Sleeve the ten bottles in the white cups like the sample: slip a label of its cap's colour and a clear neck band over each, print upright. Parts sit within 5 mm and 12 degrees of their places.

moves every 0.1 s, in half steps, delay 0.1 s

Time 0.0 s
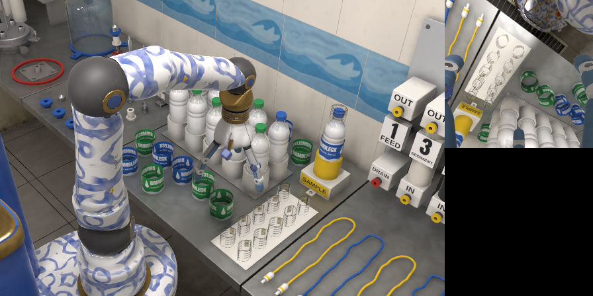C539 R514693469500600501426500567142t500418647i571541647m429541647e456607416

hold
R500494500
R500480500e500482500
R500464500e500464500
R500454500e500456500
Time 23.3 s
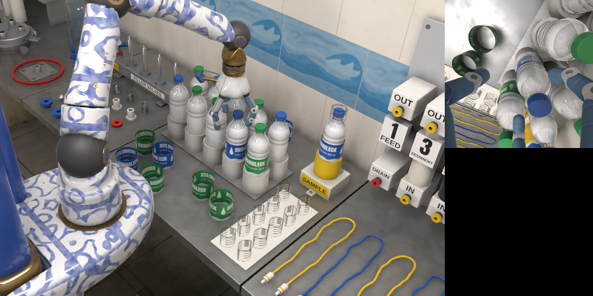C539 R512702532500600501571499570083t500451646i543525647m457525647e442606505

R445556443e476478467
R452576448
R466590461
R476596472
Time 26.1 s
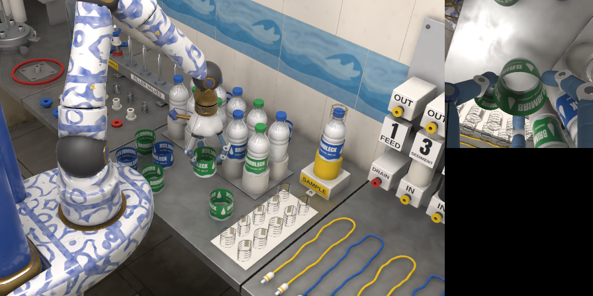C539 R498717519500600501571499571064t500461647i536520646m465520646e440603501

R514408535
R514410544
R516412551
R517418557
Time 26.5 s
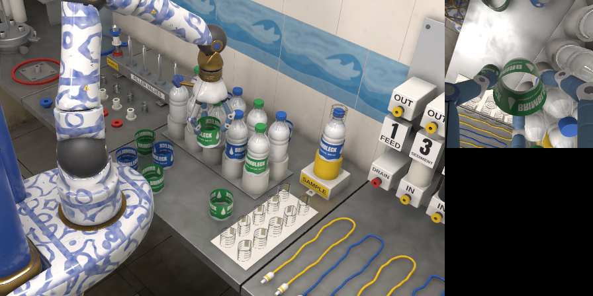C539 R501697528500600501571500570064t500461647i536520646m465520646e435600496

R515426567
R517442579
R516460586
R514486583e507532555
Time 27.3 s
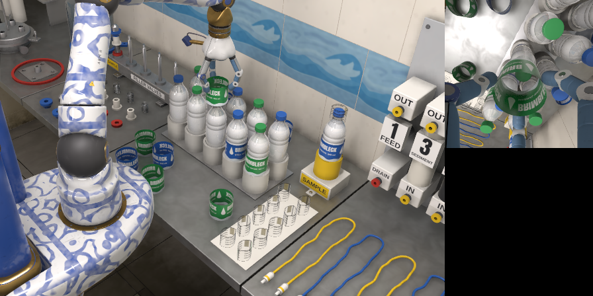C539 R505688555500600499571500570064t500461647i536520646m465520646e438611514

R503536505
R503520501
hold
hold
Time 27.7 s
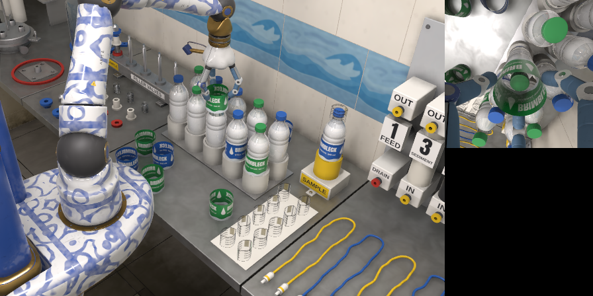C539 R505693555500600500571500571064t500461647i536520646m465520646e439612515

R503520501
R504542498
R502564499
R503578501e501520522
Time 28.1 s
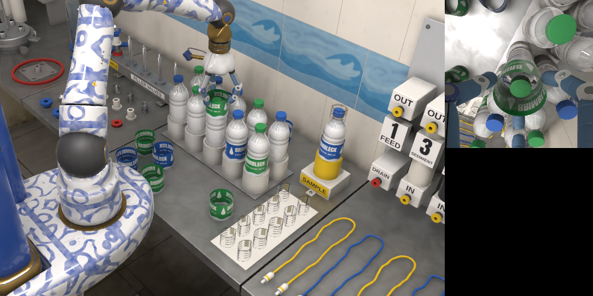C539 R505701555500600500571500571064t500461647i536520646m465520646e440613517

R503588501e503526528
R502588499e507526526
R500574500
R501554502
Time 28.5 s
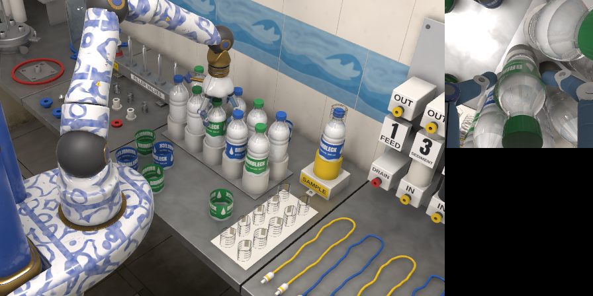C539 R505719555500600500571500571064t500461647i536520646m465520646e441620523

R502530499
hold
hold
hold
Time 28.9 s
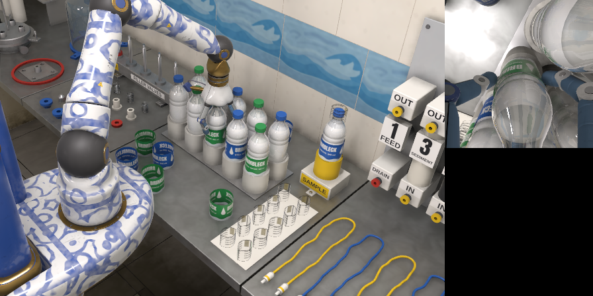C539 R505722555500600500571500571064t500461647i536520646m465520646e442621524

R502500504i498499500m501499500
R501498502t500501500i499500500
R501492502t500499500i501500500m499500500
R503484501t500498500i501501500m499501500
R503462501t500497500i502501500m498501500
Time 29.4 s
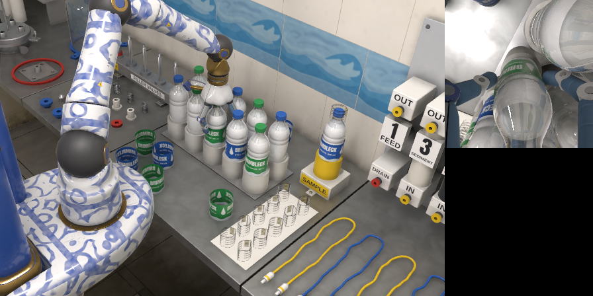C539 R505721555500600500571500571066t500460647i537521647m464520647e442620523

R500438500t500497500i502501500m498502500
R492426493t500494500i505503500m495503500
R480428483t500492500i506504500m493504500e470460460
R462442466498500501500i504503500
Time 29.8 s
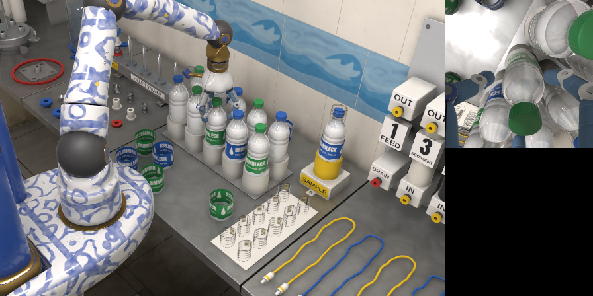C539 R504707553500600500571499571075t500455647i540523647m461523647e438613516

R441462452
R427490444
R421516440496500502500
R420538443e465468435
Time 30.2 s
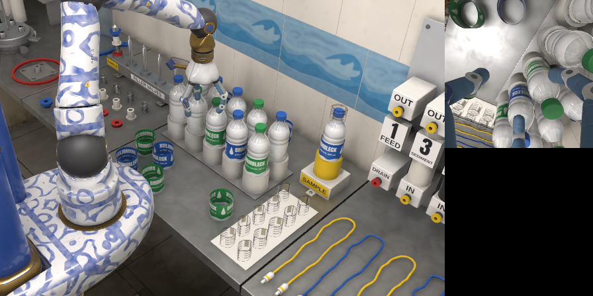C539 R490701543500600501571500570083t500450647i543525647m457525646e429602501

R422554446
R428564450496500502500
R432570452
R439576458
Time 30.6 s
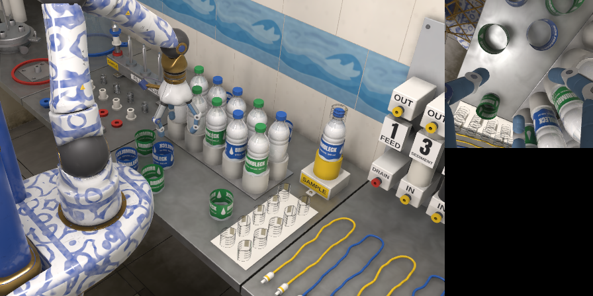C539 R473713531499600499571501570084t500450647i543525647m457525646e425599493

R445582461498500501500
R460582471
R474576480498500501500
R487558489
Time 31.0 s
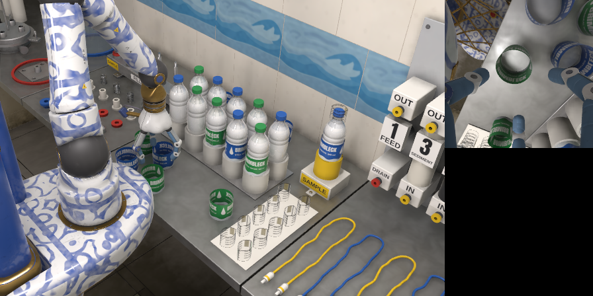C539 R462730523499600498571502570084t500450647i543525647m457525646e425602500

R494540494e507516530
R499522498
hold
hold
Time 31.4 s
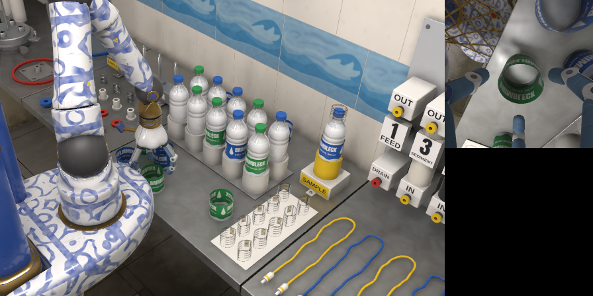C539 R460738522499600497571502570084t500450647i543525647m457525646e426605505

hold
R499512503t500505500i496498500m504498500
R500524504
R502528504t500505500i496498500m504498500
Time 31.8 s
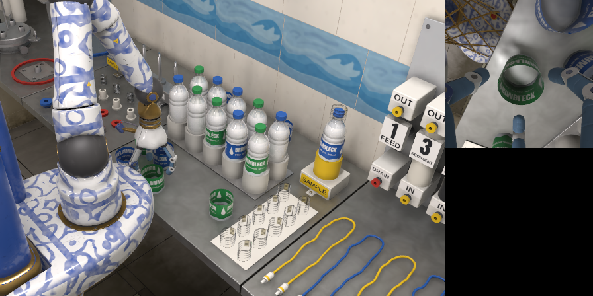C539 R460739522499600498571502570080t500453647i542524647m458524646e427606508

R500524500t500505500i496498500m504497500
R500514500t500505500i496497500m504497500
Rt500505500i496497500m504498500
Rt500505500i496497500m504498500
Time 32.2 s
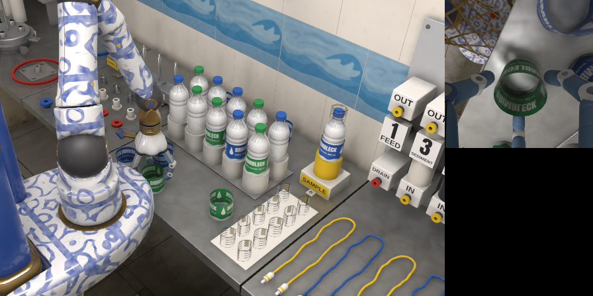C539 R460743522499600498571502571068t500459647i537521647m463521647e429608510

Rt500505500i495498500m504498500
Rt500502500i498499500m502499500
R503498501t500502499i497498499m503498499
R504478503
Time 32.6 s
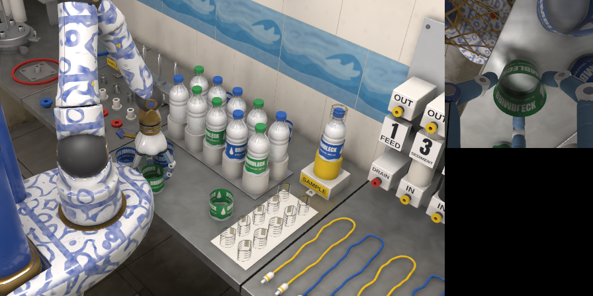C539 R460743522499600498571502570065t500461647i535520647m464521647e429608510

R504454507
R509432518
R519416528500500500500
R526410536e482472437
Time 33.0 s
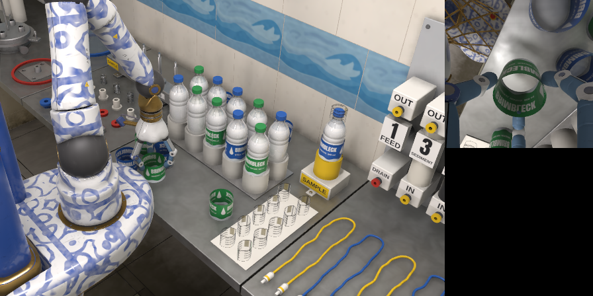C539 R462729525499600498571502570064t500461646i535520647m464520646e424601498

R530410543e488480447
R531412549499500498500e496486459
R533414550e503488471
R534416552500500500500e503494485
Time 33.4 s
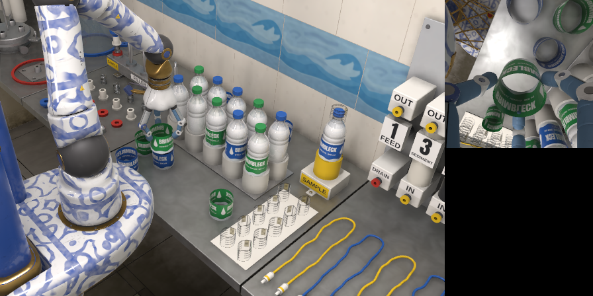C539 R468708535499600498571502570064t500461646i535520647m464520646e423598490

R535420554e502500499
R537420557502500499500e501504511
R540422563
R543430568
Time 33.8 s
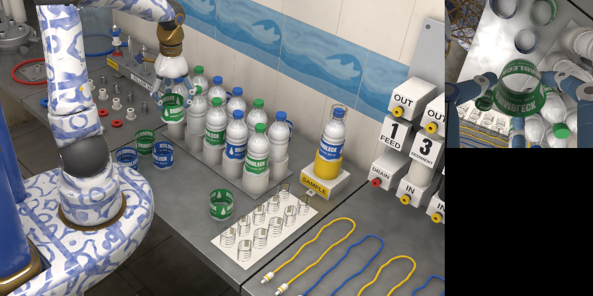C539 R476690546499600499571501570064t500461646i535520647m464520646e424599493

R546440573
R548458578
R548478581
R542502571503500501500
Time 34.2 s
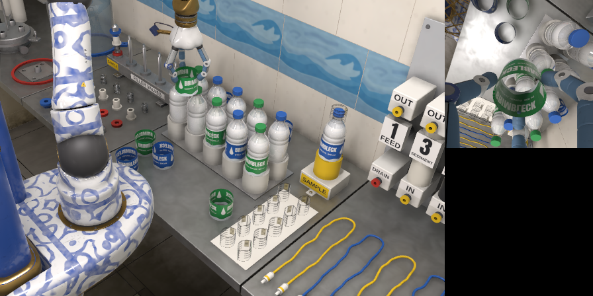C539 R485680562500600499571501570064t500461646i535520647m464520646e428607508

R533522555
R521546536e508528536
R512562523
R507554512
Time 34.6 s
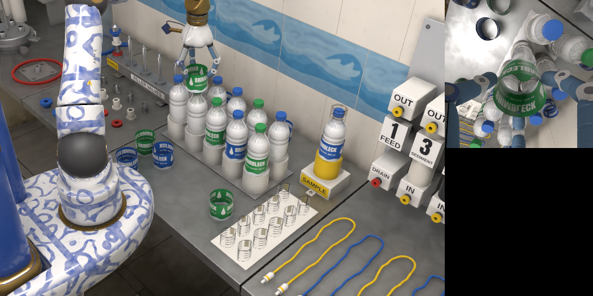C539 R490688570499600499571501570064t500461646i535520647m465520646e431614518

R505540504
R504520503
R503508501
hold
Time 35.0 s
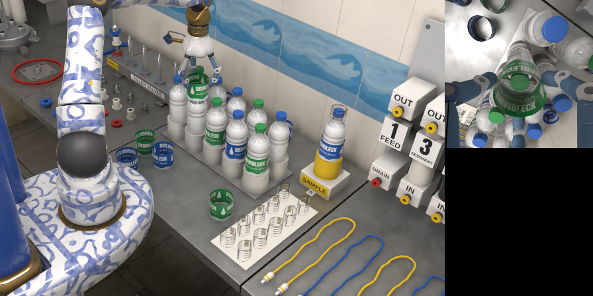C539 R490693571500600500571500570064t500461646i535520647m464520646e431615519

R501502502
hold
hold
R503520501
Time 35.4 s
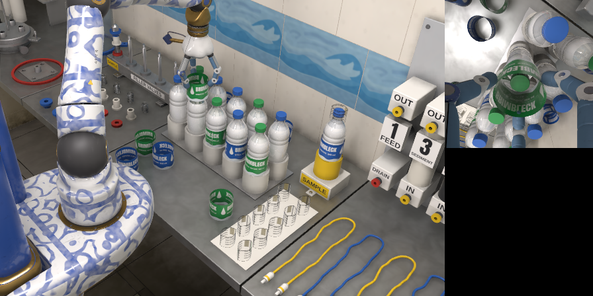C539 R490693571500600500571500570064t500461646i535520647m464520646e431615519

R501540502
R501562502
R500578500e492518520
R501588502
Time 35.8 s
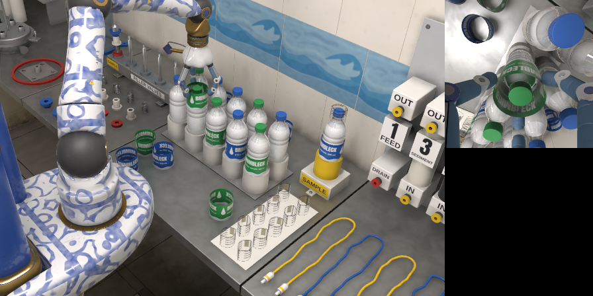C539 R490706570499600500571501570064t500461646i535520647m464520646e431619523

R501588502
R502574499
R502554499
R501528502
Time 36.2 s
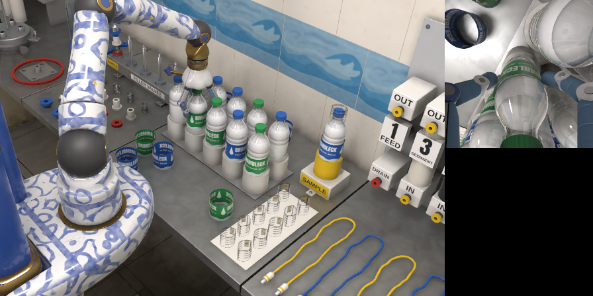C539 R490721571500600500571500570064t500461646i536520647m465520646e433624528

hold
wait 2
Ri498498500m502499500
R503498501t500501500i499499500m501500500
R503492501t500499500i501500500m499500500
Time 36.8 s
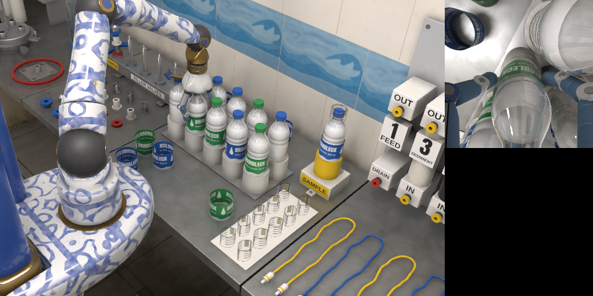C539 R490722571500600500571500570065t500461646i536520647m464521646e433624528

R501484502t500498500i501501500m499500500
R501460502t500498500i502501500m498501500
R502436504t500497500i502502500m497501500e486476478
R503416514504496498500t500494500i505503500m495503500
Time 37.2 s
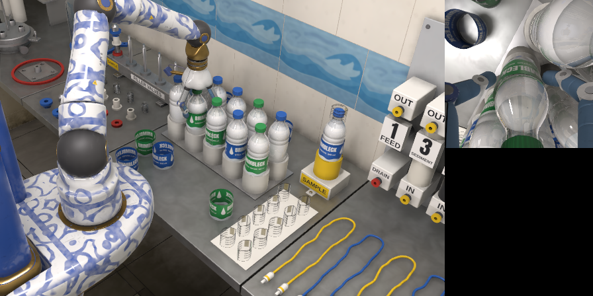C539 R490715571500600500571500571068t500459646i537521647m463521646e431621525

R504408529507492496500t500492500i506504500m494504500
R510412553509490495500
R517430575511488494500
R529458589511488494500
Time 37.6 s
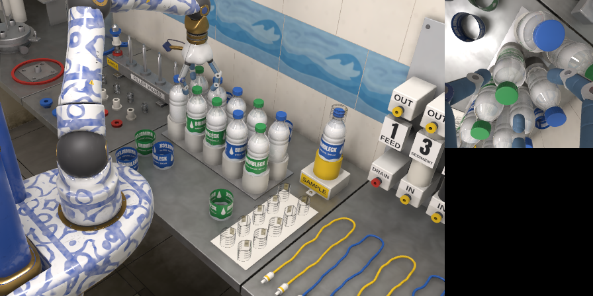C539 R491696579503600506566494574082t500451646i543525647m457525646e433618522

R542480596512488493500t500499500
R553506596512488493500e546558544
R559528593512488493500
R557546590514488493500
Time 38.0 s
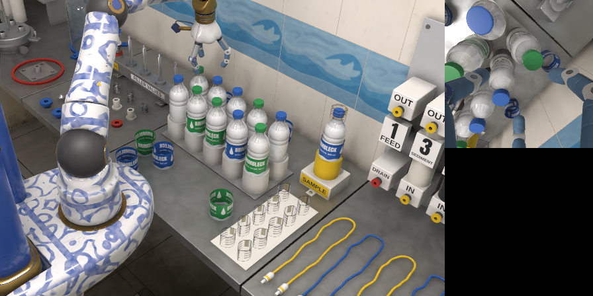C539 R500692599507599514559485580084t500450646i543525647m457525646e444631532

R550556586514488493500
R539570581513488491500
R530584574513488491500
R521596557513488491500
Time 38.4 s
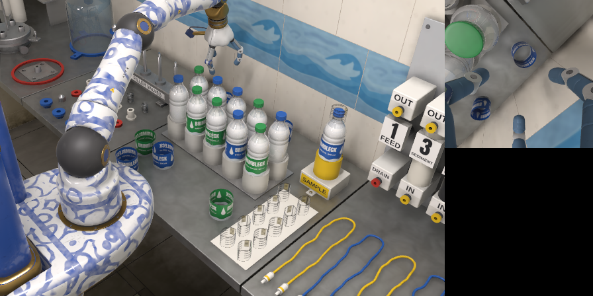C539 R509705616511597522550475583084t500450646i543525647m457525646e456648538

R514604540513488491500
R509600525510492493500
R505592513504496495500
R504572507504498498500
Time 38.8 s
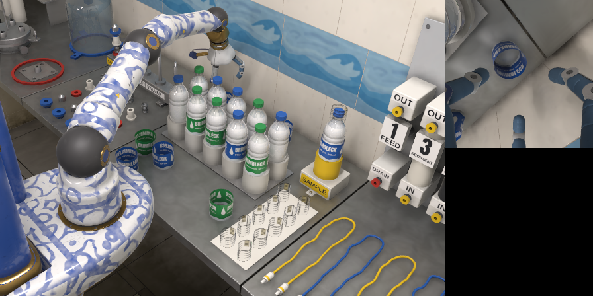C539 R511725624515594530542467584084t500450646i543525647m457525646e456657541

R502548504e490512507
R503524501e490506507
R504510503500500500500
hold
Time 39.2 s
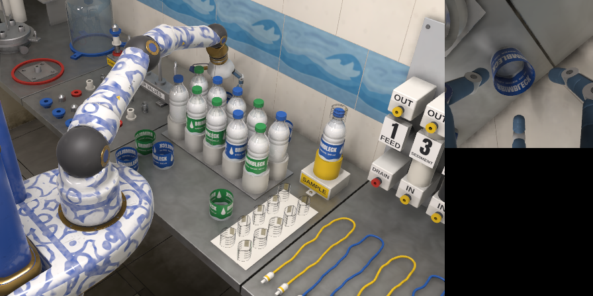C539 R511733624515594531541466584084t500450646i543525647m457525646e455660542

hold
R501520502t500503500i498499500m502498500
R502538504t500505500i496498500m504497500
R504544503t500505500m504497500
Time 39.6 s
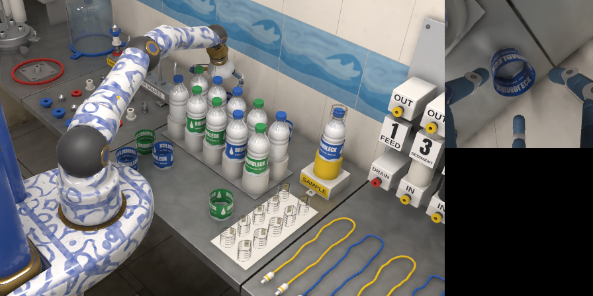C539 R511736624515594531541466584082t500452647i543525647m458524646e456662542

R504542503t500505500i496497500m504498500
R503532501t500505500i496497500m504498500
R501520502t500505500i496497500m504498500
R501510502t500505500i495498500m504498500
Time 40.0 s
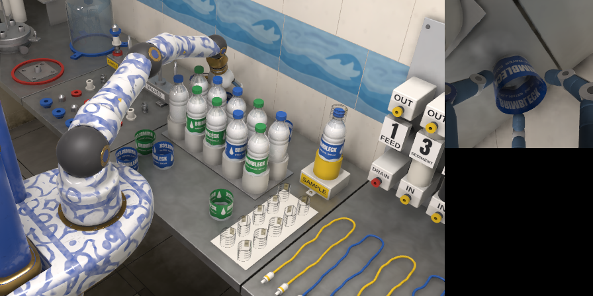C539 R512744625515594531541466584070t500458647i538521647m462522646e456665543

Rt500501500i495498500m504498500
Rt500502500i497498500
Ri498498499
hold
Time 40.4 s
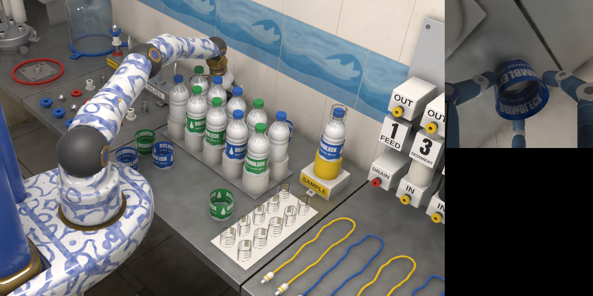C539 R511744625515594531541466584066t500460647i536521647m464521647e456665543

R504500503m502499499
R504480503
R502454504
R499428503498500501500
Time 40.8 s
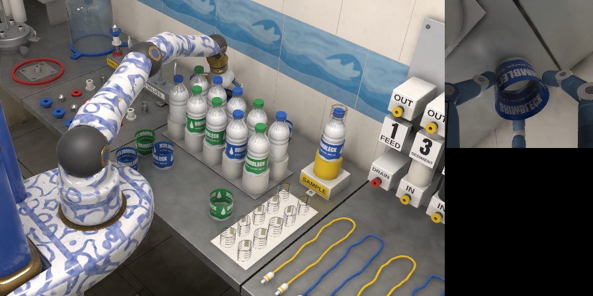C539 R512739625515594531541466584066t500460647i536520646m464521646e456663542

R498408501
R495400496496500502500
R490398490495500503500
R485402485493498504500
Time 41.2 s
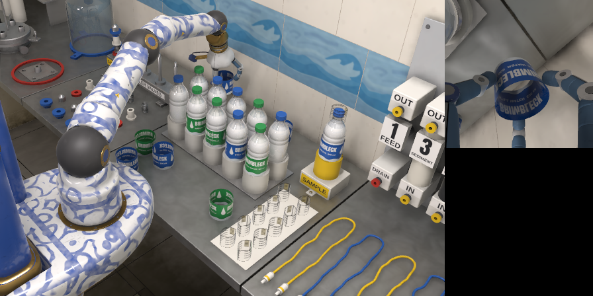C539 R510718623514595529542468585066t500460647i536520646m464521646e455652540

R481402481493498504500
R473406476493500504500e472446485
R469408471493500504500
R464414467492498502500
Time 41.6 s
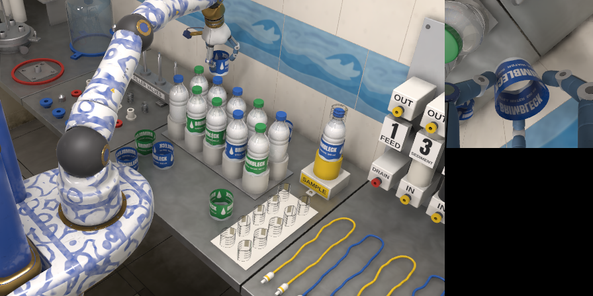C539 R504696617512596525542473587066t500460647i536520646m464521646e450640536

R462418459492498502500
R454424452493500504500
R449434446493500504500
R440448439493500504500
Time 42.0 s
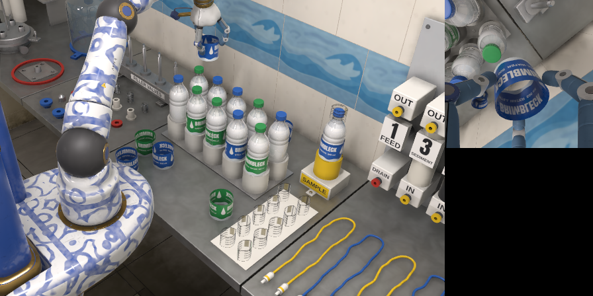C539 R494679606510597521542477588066t500460647i536520646m464521646e441626529

R436466434493500504500e431436446
R436492430492500502500
R437518432492498502500
R449538443
